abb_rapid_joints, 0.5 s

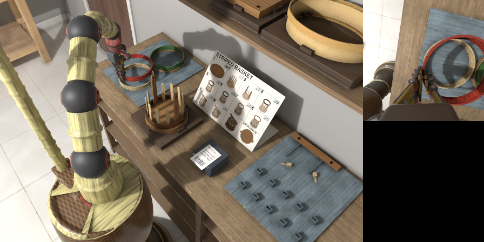R joints -45 28 26 75 0 51 -54, 498 473 105, 0 0 -100, 99 16 0, 6. Torso joints 205. Base. Camera -149 -652 1223, 44 47 -77, 70 -71 -3
MoveAbsJ [-45.3,27.5,25.9,75.4,-0.1,50.5,-53.7], vmax, fine, tool0;
g_MoveTo 5.6;
Set_torso [205.1];
Set_base [0.0,0.0,0.0];

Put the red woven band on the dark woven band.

MoveAbsJ [-42.6,13.7,23.8,83.6,-0.1,58.6,-56.4], vmax, fine, tool0;
g_MoveTo 0.0;
